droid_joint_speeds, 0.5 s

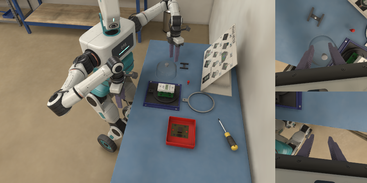R joints 104 66 -74 127 -67 109 -137, 321 -269 179, 0 0 -100, 39 -92 0, 50. L joints 121 69 -106 128 -74 88 -63, 355 260 120, 6 -9 -99, 86 -49 10, 50. Torso joints 325. Base. Camera 830 -787 1057, -40 53 -75, 82 56 -5

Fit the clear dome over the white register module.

[0.00, 0.00, 0.00, 0.00, 0.00, 0.00, 0.00, 0.61, -0.05, -0.46, 0.07, 0.04, 0.10, 0.02, -0.74, 0.61, -0.001, 0.000, 0.000, 0.000]
